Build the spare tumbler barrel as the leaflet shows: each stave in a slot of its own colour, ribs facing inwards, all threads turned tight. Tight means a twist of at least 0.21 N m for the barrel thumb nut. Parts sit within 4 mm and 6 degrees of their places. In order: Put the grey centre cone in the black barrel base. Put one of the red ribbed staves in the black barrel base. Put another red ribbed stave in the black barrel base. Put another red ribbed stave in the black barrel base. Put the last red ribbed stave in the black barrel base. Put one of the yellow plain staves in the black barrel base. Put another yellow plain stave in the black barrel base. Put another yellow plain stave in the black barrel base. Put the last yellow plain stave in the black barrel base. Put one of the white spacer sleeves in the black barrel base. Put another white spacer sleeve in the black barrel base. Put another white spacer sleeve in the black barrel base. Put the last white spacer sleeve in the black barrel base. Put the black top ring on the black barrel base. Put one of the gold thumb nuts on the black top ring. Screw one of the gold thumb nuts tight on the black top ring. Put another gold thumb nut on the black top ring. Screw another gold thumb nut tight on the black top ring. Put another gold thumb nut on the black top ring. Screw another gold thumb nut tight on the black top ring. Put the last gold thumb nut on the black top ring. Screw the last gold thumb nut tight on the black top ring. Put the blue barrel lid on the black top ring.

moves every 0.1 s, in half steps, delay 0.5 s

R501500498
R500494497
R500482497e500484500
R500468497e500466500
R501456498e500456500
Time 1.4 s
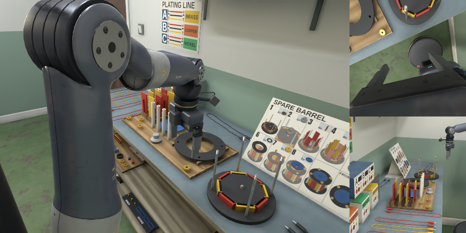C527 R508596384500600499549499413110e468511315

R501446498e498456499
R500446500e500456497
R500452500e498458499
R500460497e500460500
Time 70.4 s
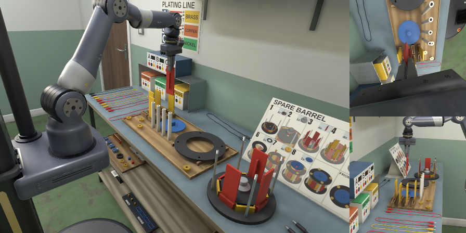C527 R500574519499600501434500425005e445502456

R552494382498460499500
R552494382498460499500
R554494383498460499500
R554494383498460499500
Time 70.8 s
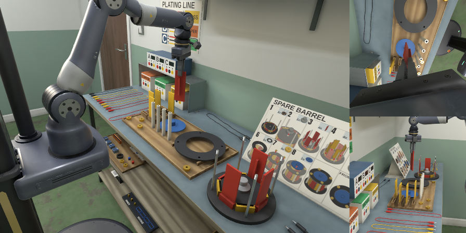C527 R511572493500600501459500409005e445496443

R552494382498460499500
R552494382498460499500
R551494384498460499500
R550494386500460500500
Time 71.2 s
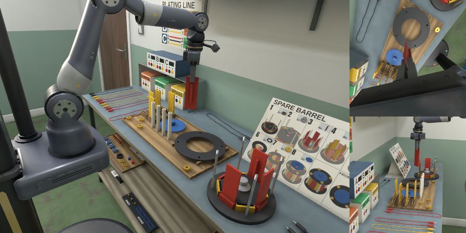C527 R522571468499600501488501401005e448495433

R550496386500460500500
R550496388498462499500
R542494403498468499500
R534494421498472499500
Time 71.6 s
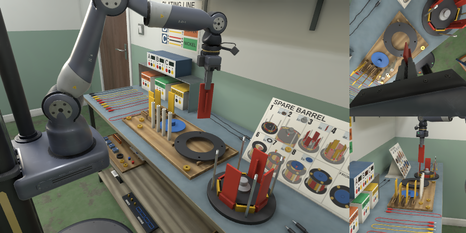C527 R534570442499600500518501402005e453496425

R525496441498480499500
R517498463498486499500
R508498481
hold
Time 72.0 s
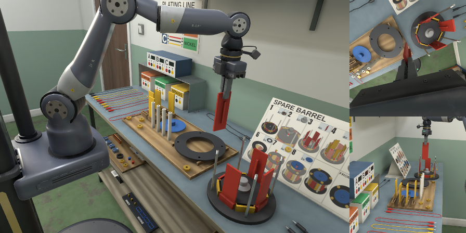C527 R545569418499600501546501411005e462501416

hold
R497498500
hold
hold
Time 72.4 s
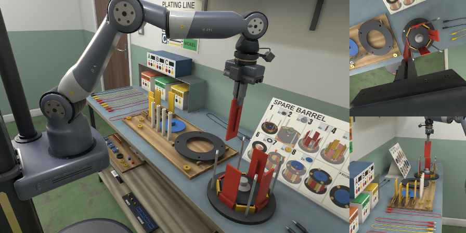C527 R551569404499600500560501420005e467506411

R496498502
hold
R498498503
hold
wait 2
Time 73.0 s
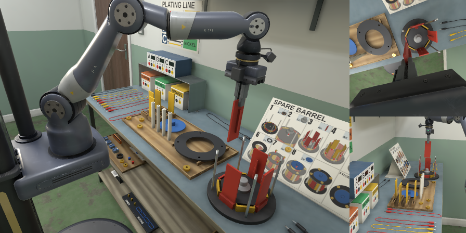C527 R551569403499600500561500420005e468506410

R498518499
R498544499
R497576500499500502500
R497598500
R498610499
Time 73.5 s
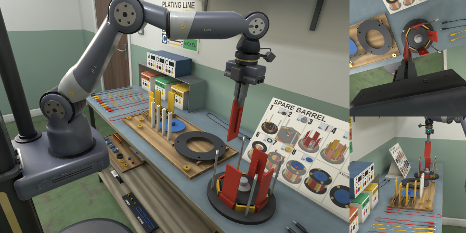C527 R551569404499600500560500420005e467506411

R498606499
R497592500
R497570500
R498546499
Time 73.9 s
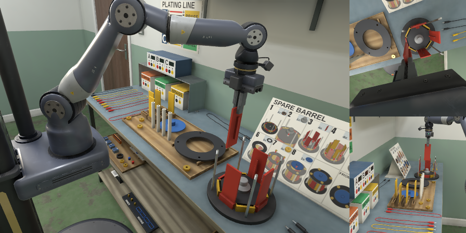C527 R551578404499600499560500420005e469507411

R498528499
R497514500
hold
hold
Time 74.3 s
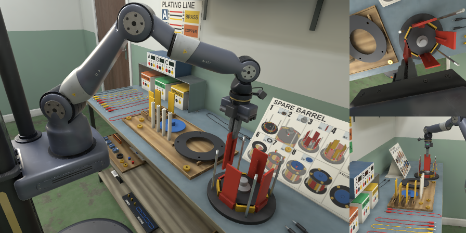C527 R551601404498600499561500420005e473511410

hold
R498500499
R498504499
R497508500
